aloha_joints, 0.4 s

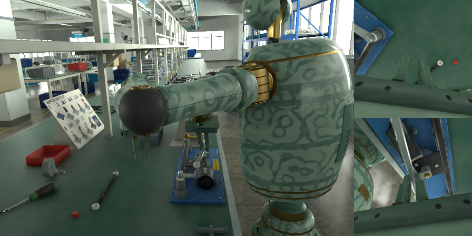R joints 89 -14 -94 99 133 -133 56, 284 84 144, 6 -26 -96, 96 29 -2, 11. L joints 89 79 -82 130 124 -110 -126, 362 336 181, 0 0 -100, 54 84 0, 20. Torso joints 318. Base. Camera -192 929 500, 56 -79 -25, -82 -57 -4
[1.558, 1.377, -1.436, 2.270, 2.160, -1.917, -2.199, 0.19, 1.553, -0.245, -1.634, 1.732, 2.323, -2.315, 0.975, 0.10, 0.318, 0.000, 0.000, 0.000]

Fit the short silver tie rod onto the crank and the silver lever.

[1.558, 1.376, -1.436, 2.270, 2.160, -1.917, -2.199, 0.19, 1.547, -0.255, -1.637, 1.722, 2.316, -2.312, 0.974, 0.00, 0.318, 0.000, 0.000, 0.000]
